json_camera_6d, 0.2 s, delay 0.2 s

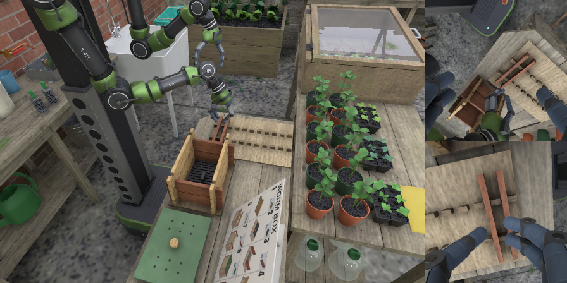R 37 -103 1126, -2 70 71, -93 -27 24, 20, tips 0 -19 145, 12 18 146, -12 18 146. L -18 -354 1140, -14 90 41, 93 -2 36, 100, tips 0 59 146, 12 -58 147, -12 -58 147. Base. Camera 864, -4 -70 -71
{"right": {"position": [0.037, -0.103, 1.126], "rotation": [-0.360, 0.662, -0.657, -0.933, -0.268, 0.241], "gripper": 0.020, "thumb": [0.000, -0.019, 0.145], "index": [0.012, 0.018, 0.146], "middle": [-0.012, 0.018, 0.146]}, "left": {"position": [-0.018, -0.354, 1.140], "rotation": [-0.336, -0.433, 0.836, 0.932, -0.024, 0.362], "gripper": 0.100, "thumb": [0.000, 0.059, 0.146], "index": [0.012, -0.058, 0.147], "middle": [-0.012, -0.058, 0.147]}, "base": [0.000, 0.000, 0.000]}

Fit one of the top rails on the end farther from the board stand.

{"right": {"position": [0.056, -0.081, 1.189], "rotation": [-0.251, 0.695, -0.673, -0.968, -0.181, 0.173], "gripper": 0.020, "thumb": [0.000, -0.019, 0.145], "index": [0.012, 0.018, 0.146], "middle": [-0.012, 0.018, 0.146]}, "left": {"position": [-0.018, -0.355, 1.140], "rotation": [-0.336, -0.434, 0.836, 0.932, -0.024, 0.362], "gripper": 0.100, "thumb": [0.000, 0.059, 0.146], "index": [0.012, -0.058, 0.147], "middle": [-0.012, -0.058, 0.147]}, "base": [0.000, 0.000, 0.000]}
